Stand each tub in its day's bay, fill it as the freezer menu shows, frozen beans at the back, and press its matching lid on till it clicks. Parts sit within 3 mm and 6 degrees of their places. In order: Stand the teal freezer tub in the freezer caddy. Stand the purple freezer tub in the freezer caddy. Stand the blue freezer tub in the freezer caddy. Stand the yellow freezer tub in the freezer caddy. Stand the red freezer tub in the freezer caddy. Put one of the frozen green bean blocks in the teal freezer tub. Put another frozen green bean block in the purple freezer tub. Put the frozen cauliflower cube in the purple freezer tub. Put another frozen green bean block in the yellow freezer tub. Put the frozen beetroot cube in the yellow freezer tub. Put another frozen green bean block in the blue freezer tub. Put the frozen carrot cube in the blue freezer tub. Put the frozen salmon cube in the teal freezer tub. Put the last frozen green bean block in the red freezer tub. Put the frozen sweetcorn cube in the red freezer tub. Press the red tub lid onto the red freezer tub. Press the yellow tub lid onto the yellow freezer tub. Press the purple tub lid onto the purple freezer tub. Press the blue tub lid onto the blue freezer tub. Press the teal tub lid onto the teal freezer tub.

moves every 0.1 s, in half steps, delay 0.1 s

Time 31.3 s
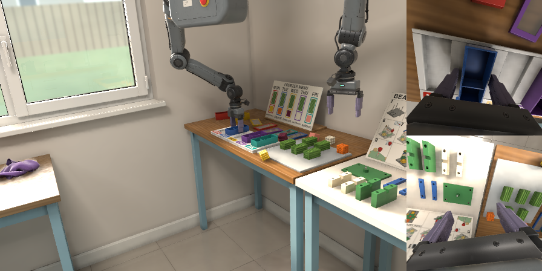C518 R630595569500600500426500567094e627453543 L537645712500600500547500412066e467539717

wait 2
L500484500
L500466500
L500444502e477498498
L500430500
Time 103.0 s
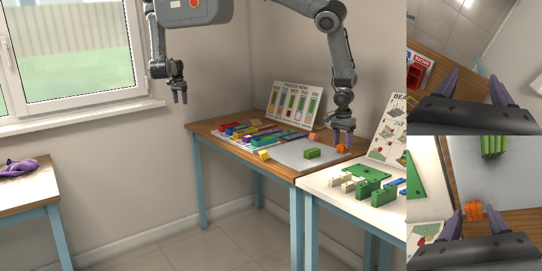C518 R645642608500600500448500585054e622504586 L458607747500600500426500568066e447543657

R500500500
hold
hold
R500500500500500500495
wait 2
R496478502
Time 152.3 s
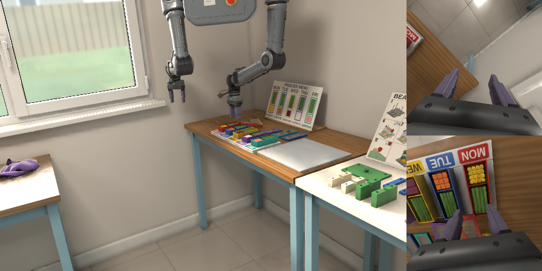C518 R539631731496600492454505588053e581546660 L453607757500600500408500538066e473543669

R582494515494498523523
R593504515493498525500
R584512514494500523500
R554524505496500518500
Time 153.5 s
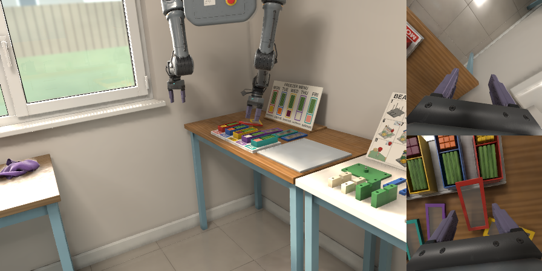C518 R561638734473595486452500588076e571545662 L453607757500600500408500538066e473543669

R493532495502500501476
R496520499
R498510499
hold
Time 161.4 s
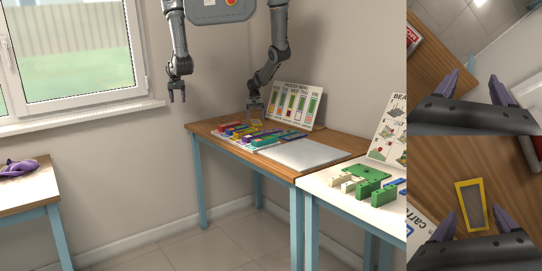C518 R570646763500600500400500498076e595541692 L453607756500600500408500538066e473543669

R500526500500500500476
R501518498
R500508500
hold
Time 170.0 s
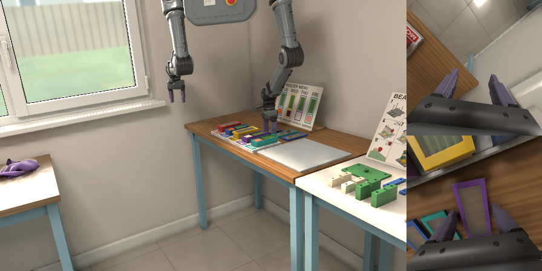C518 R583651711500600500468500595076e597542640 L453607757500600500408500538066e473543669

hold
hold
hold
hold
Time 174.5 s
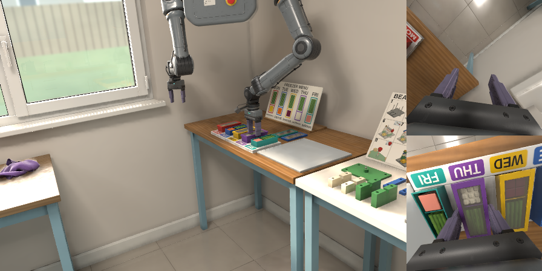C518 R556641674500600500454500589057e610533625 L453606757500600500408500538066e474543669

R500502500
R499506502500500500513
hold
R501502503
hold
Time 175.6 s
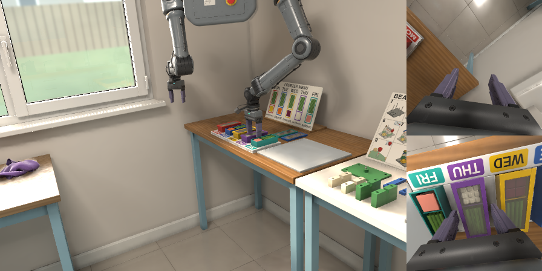C518 R556642675500600500454500589070e610534625 L453607757500600500408500538066e473543669

R566468505
R600480511500500500494e547462470
R617490513e545462472
R619498512e534468476
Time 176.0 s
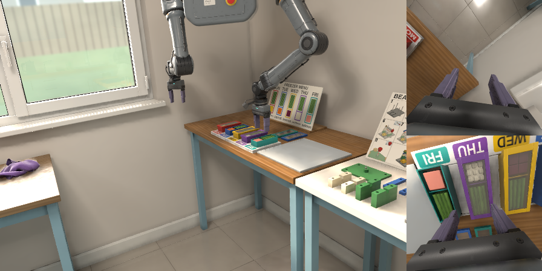C518 R570635676500600500454500589070e618528620 L453607756500600500408500538066e474543669

R615502511e527474484
R611506511e525482496
R598518511
R585530508
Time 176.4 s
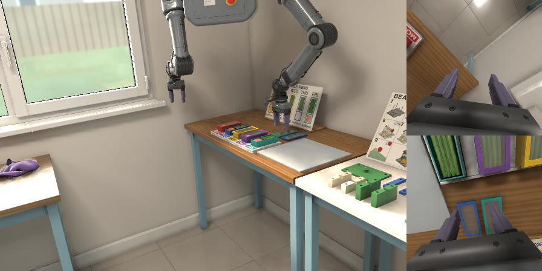C518 R596635679500600500454500589064e625522617 L453606757500600500408500538066e474543669

R557538506
R529538502
R510524502
R502508501
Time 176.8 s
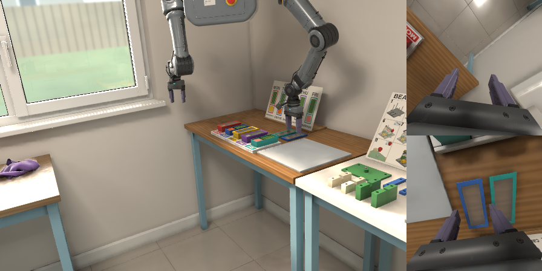C518 R609643680500600500454500589064e626523620 L453607757500600500408500538066e474543669

hold
hold
R500514500500498500500
R502528501
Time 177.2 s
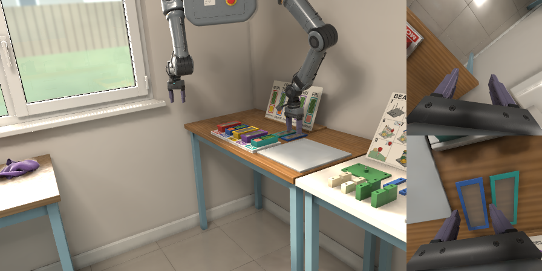C518 R609644680500600500454500589064e626524621 L453607757500600500408500538066e473543669

R501532503
R499528502500500500488
R500518500
R501508498
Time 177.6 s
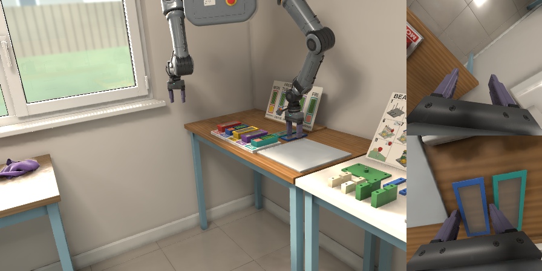C518 R610650681500600500453500588064e624527624 L453607757500600500408500538066e473543669

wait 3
R500502500500500500492
hold
hold
R497478501
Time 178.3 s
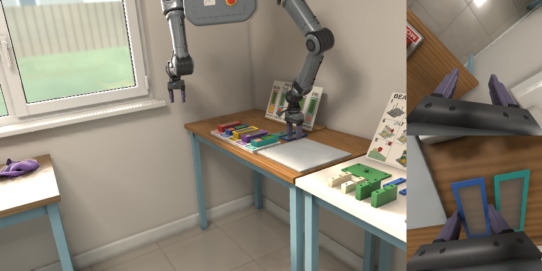C518 R610651680500600500453500588057e624527624 L453607757500600500408500538066e473543669

R490452505e515480482
R467432514498500499500e511480481
R441424527
R413442540496500499500
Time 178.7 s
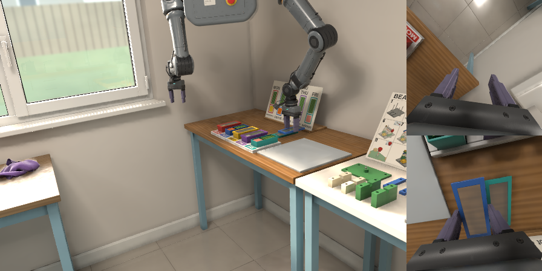C518 R605640683500600499453501588057e626524621 L453607756500600500408500538066e474543669

R395468547496500500500
R387486552496500500500e456546539
R388496550
R390500551497500501500
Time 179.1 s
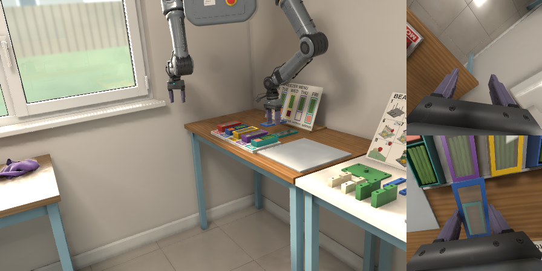C518 R582633693500600496453503588057e618531625 L453607757500600500408500538066e473543669

R388500548496500500500
R390500551496500500500
R392500550
R398502546497500501500
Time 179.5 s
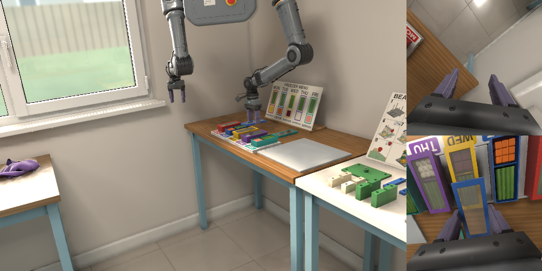C518 R554633705500600493453506588057e603542642 L453607757500600500408500538066e473543669

R408506541496500500500
R429512531
R452516521e471508543
R479510509
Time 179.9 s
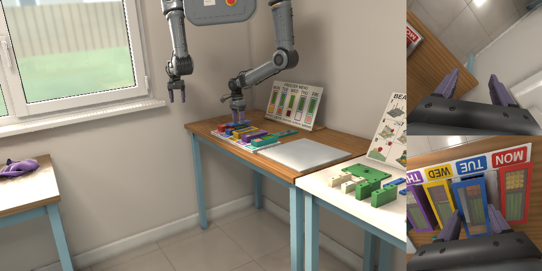C518 R539635712500600491453508588057e594545652 L453606757500600500408500538066e473543669

hold
R501500498
hold
R500502500
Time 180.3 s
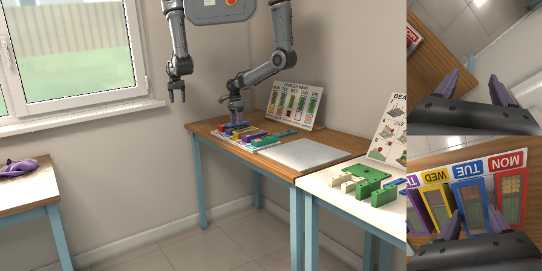C518 R537636713500600491453508588057e592546655 L453607756500600500408500538066e473543669

R499508497
R500514496498502499500
R499512497
R500508500
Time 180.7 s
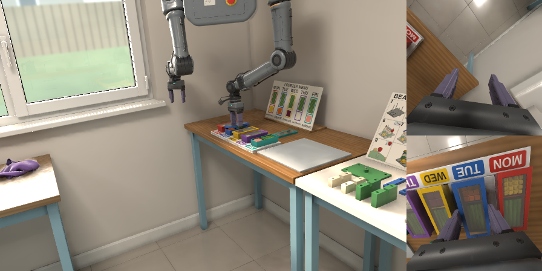C518 R537638712500600490454509588057e592546656 L453607757500600500408500538066e473543669

R498506499503500499500
R497504497504500495490
R500504496504500495500
R501504496505498498500
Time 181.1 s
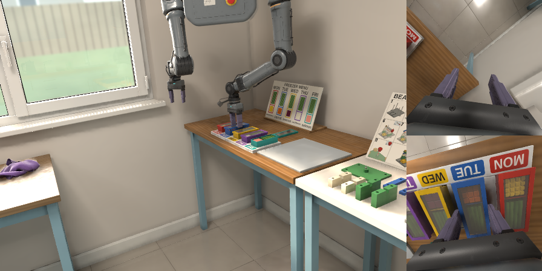C518 R537639712502600492454508588057e592546657 L453607757500600500408500538066e473543669

R501506496508500503500
R501510498511500506500
R501514498509500505500
R500516500
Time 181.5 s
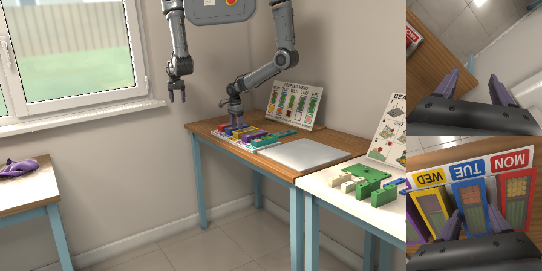C518 R537641712500600499454501589057e595546657 L453607757500600500408500538066e473543669

R500520500
R501524498
R501526498
hold
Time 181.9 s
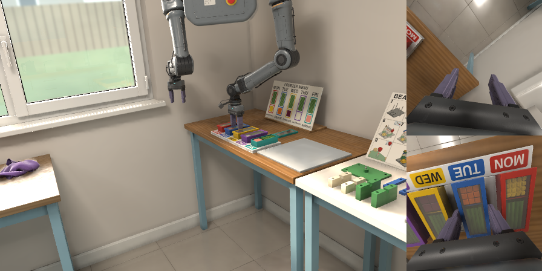C518 R537641712500600500454500589058e596545657 L454607757500600500408500538066e473543669

R501524498
hold
R501522498
R501512498
R501502498
R501496498
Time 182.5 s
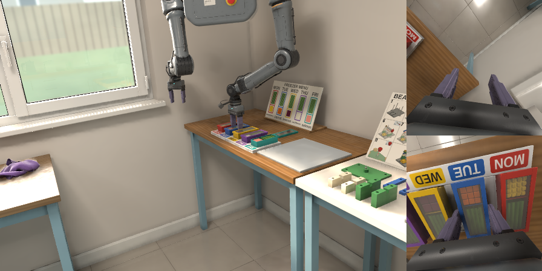C518 R537641712500600500454500589057e596546657 L453607757500600500408500538066e473543669

R501492498
hold
hold
hold
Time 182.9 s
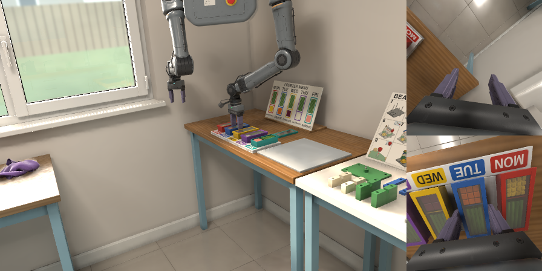C518 R537641711500600500454500589057e596546656 L453606757500600500408500538066e474543669

R500502500
R500506500500500500513
hold
hold
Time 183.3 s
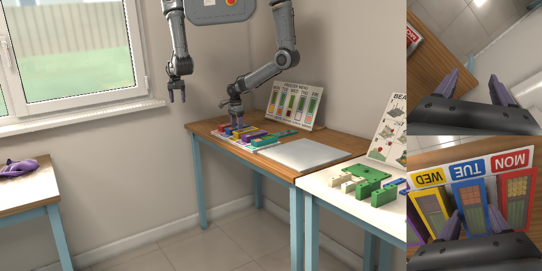C518 R537641711500600500454500589057e596546656 L453606757500600500408500538066e473543669

R500500500
hold
hold
hold
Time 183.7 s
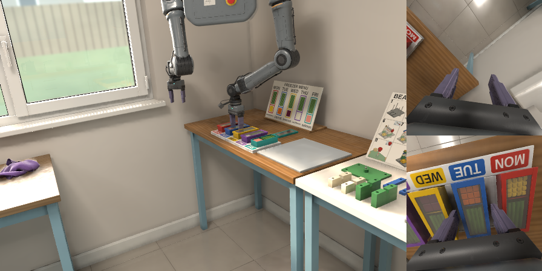C518 R537641711500600500454500589070e596546656 L453607757500600500408500538066e473543669

hold
R507480498
R520462497
R559468485
R596484478500500500506e562480448
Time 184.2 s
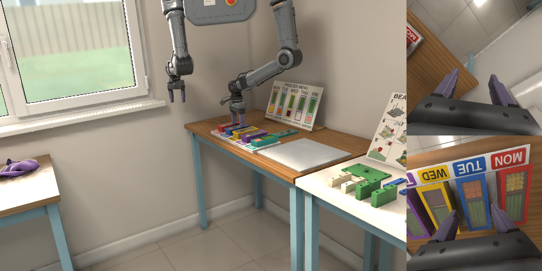C518 R543635710500600500454500589070e601544651 L453606757500600500408500538066e474543669

R617494473
R620498474
R617502473
R615502472e540470449
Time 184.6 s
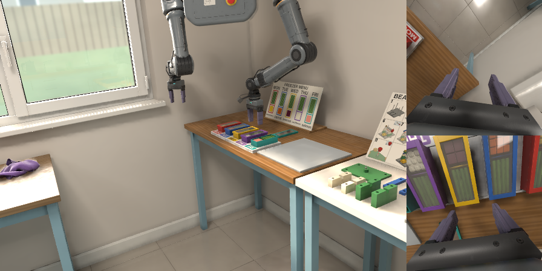C518 R566635705499600500454500589076e611540640 L453607757500600500408500538066e474543669

R614504474
R610508474
R596518476
R582530481e529484496
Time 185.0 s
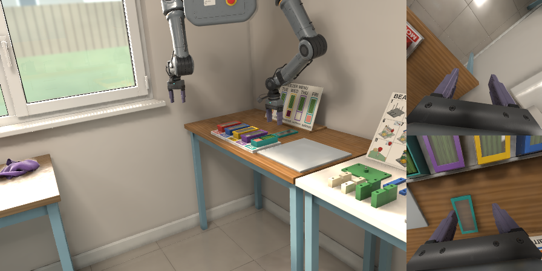C518 R590636699499600500454500589076e618533630 L453607757500600500408500538066e474543669

R555538488
R530538494
R510524497
hold
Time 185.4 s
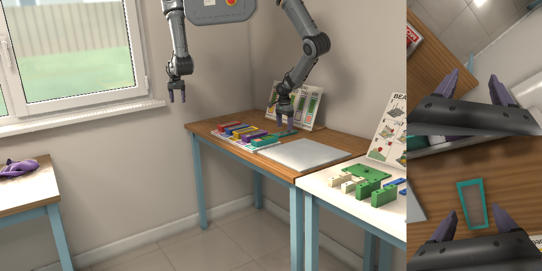C518 R601644696500600500454500589076e622532631 L453607757500600500408500538066e473543669

hold
hold
hold
hold
R502516501
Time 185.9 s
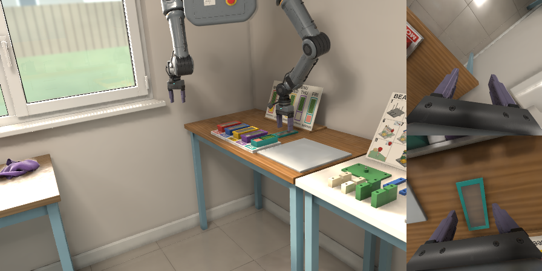C518 R601644696500600500454500589076e622532631 L453607757500600500408500538066e473543669

R501530503
R499532504
R501526503501500498476
R501518498
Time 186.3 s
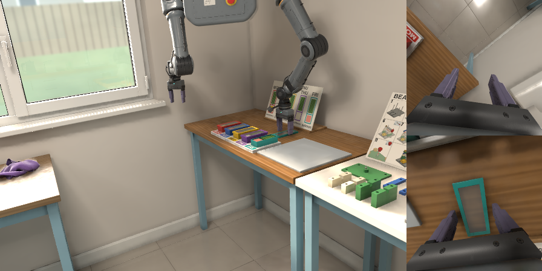C518 R601650697500600500454500589076e621534634 L453607757500600500408500538066e473543669

R500508500
R500502500
hold
hold
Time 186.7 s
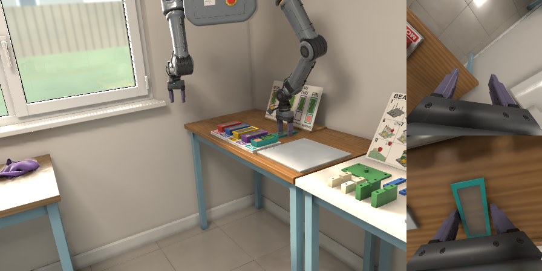C518 R601651697500600500454500589061e620534635 L453607757500600500408500538066e473543669

hold
hold
R500500500500500500492
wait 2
R499478497
R493452491
R476432472497500501500e515472454
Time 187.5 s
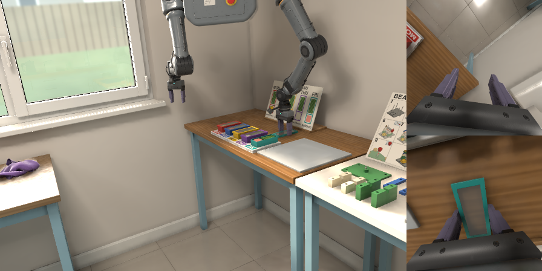C518 R601650697500600500454500589057e621534634 L453606757500600500408500538066e473543669

R455424447496500500500e514464444
R437442428496500499500e511464447
R424468412494500500500e509468459
R419488408494500500500
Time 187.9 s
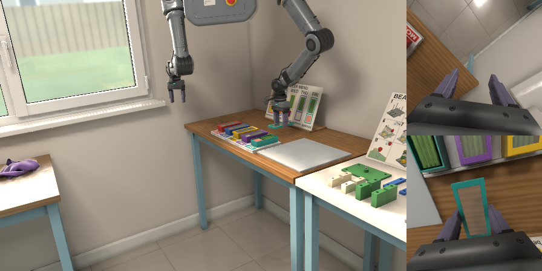C518 R592635686501600498454502589057e624527623 L453607757500600500408500538066e474543669

R421498409496500500500
R426504413496500500500
R433506422496500500500
R447512440496500499500e490510503
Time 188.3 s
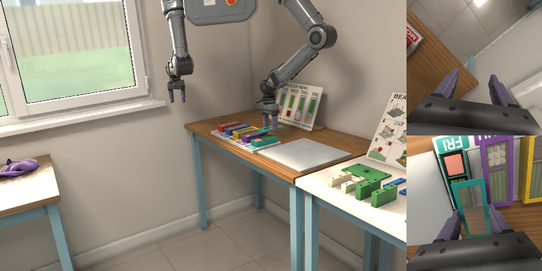C518 R575634666500600493454506588057e624523618 L453607756500600500408500538066e473543669

R464516459496500499500e489512507
R484510481
hold
R500500500
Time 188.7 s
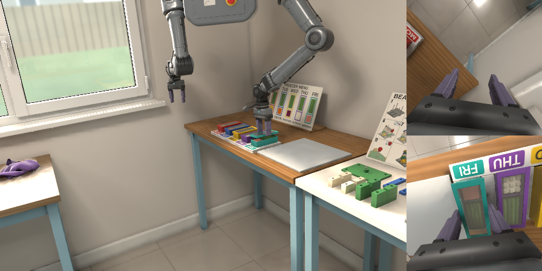C518 R566636656501600491454508588057e622525619 L453606757500600500408500538066e473543669

hold
R500502500
R501508498
R499512497
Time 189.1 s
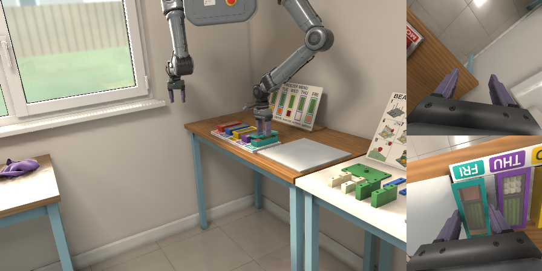C518 R566637656501600491454508588057e622525619 L453607757500600500408500538066e473543669

R498512499
R500510500
R498506499503500499500
R496504499503500497490
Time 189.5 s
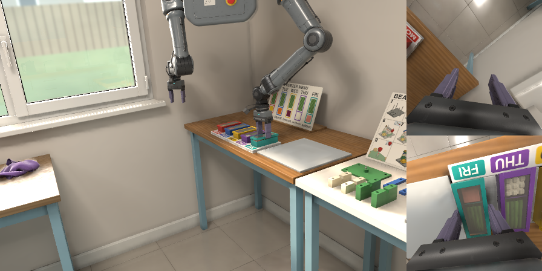C518 R566639656501600491454508588057e620526619 L453607757500600500408500538066e473543669

R500502496503500497500
R501504496503500497500
R501508496508500501500
R500510500513500505500
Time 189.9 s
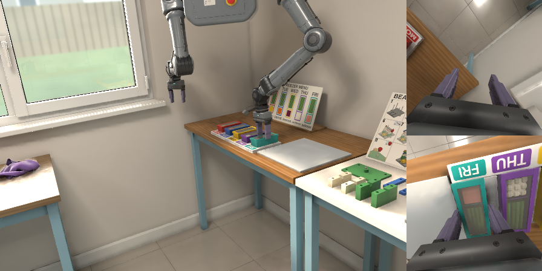C518 R566640655503600495454506589057e620527620 L453607757500600500408500538066e473543669

R501512498509500505500
R501516498
R501520498
R501524498
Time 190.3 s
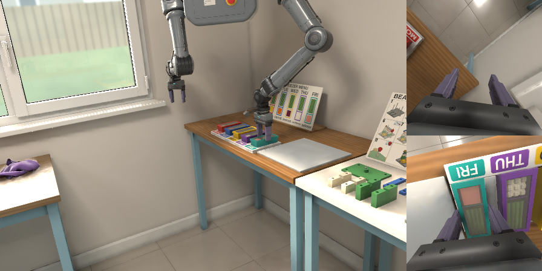C518 R566642656500600500454500589057e621526620 L453607757500600500408500538066e473543669

R501526498500500500500
hold
hold
hold
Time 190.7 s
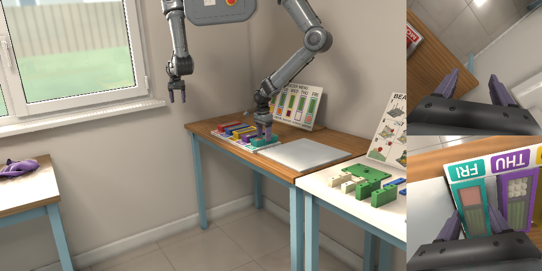C518 R566642656500600500454500589057e621526620 L454607757500600500408500538066e473543669

R501510498
R501502498
R501496498
R501492498
hold
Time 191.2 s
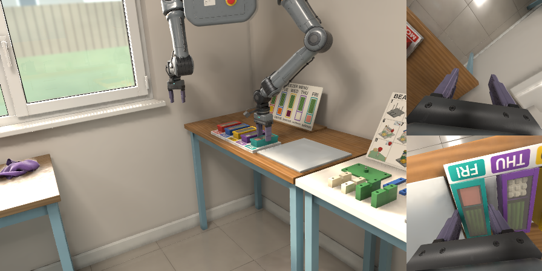C518 R566642655500600500454500589057e621526619 L453607757500600500408500538066e474543669

hold
hold
R500502500
R501506503500500500513
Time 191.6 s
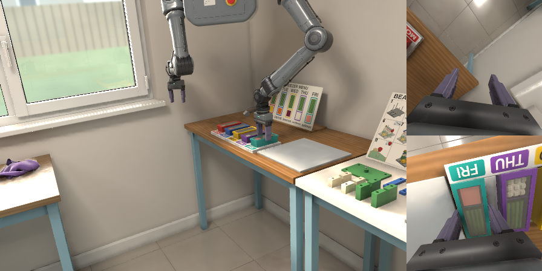C518 R566641655500600500454500589057e621525619 L453606757500600500408500538066e474543669

R501506503
R499502502
hold
hold
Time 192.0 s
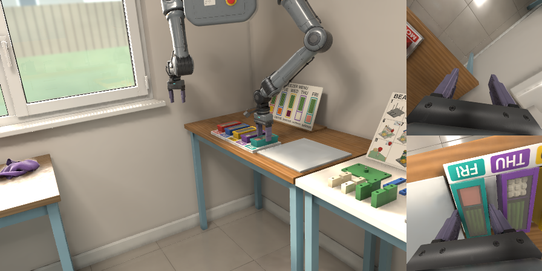C518 R566642656500600500454500589068e621526620 L453607757500600500408500538066e474543669

hold
hold
hold
R500484500
R498466495e518488498
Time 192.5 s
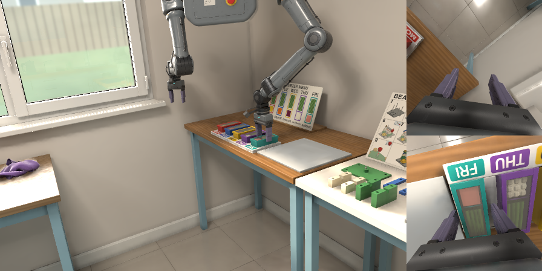C518 R566642656500600500454500589070e621526620 L453607757500600500408500538066e473543669

R491444484e526480493
R484426473500500500524e526476488
R475426457
R470436448
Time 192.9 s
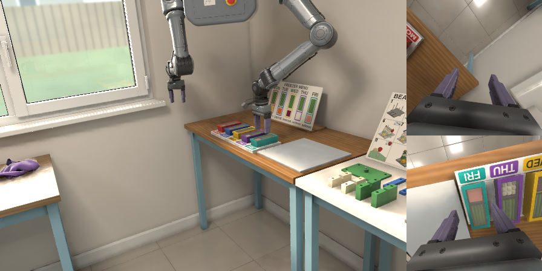C518 R563628651500600500454500589070e626522618 L453607757500600500408500538066e474543669

R474456454
R482474468
R490488486
hold
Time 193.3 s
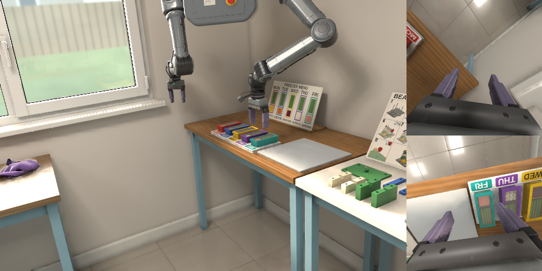C518 R558619643500600500454500589094e625519614 L453607756500600500408500538066e473543669

hold
hold
hold
hold
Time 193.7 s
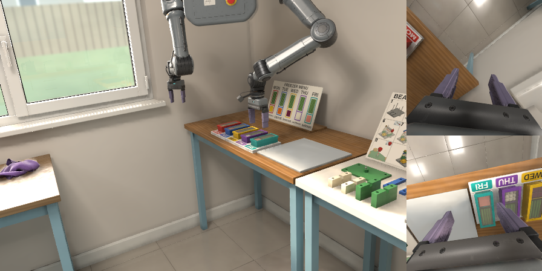C518 R558619643500600500454500589094e625519614 L453607757500600500408500538066e473543669

hold
hold
hold
hold
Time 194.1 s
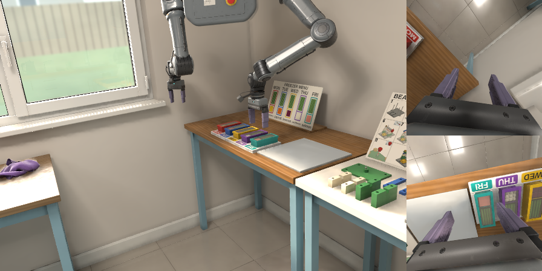C518 R558619643500600500454500589094e625519614 L453607757500600500408500538066e473543669

done
